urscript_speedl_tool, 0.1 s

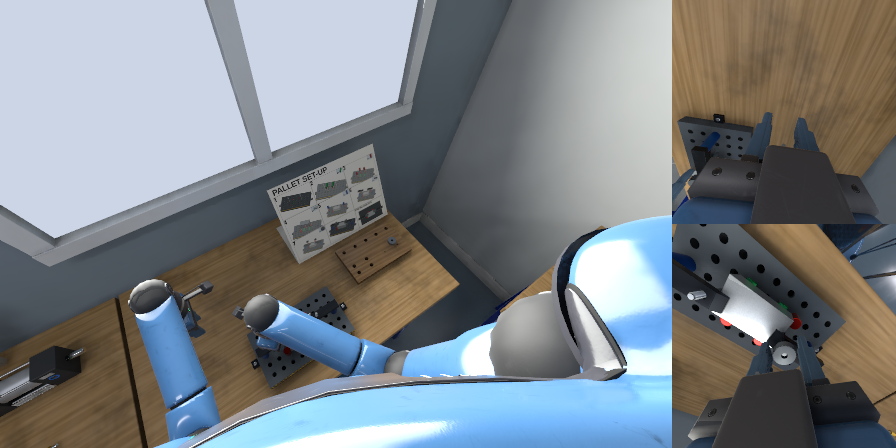R -155 796 172, 0 100 0, -15 0 -99, 38. L -391 780 199, 0 100 -1, -55 1 84, 34. Base. Camera 901, 0 82 58, 100 0 0

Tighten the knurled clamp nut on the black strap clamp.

speedl(in_tool([0.000, 0.000, 0.000, 0.00, 0.00, 0.00]), a=5) # right
rq_move(153) # right
speedl(in_tool([0.000, 0.000, 0.000, 0.00, 0.00, 0.00]), a=5) # left
rq_move(164) # left
set_base([0.000, 0.000, 0.00])
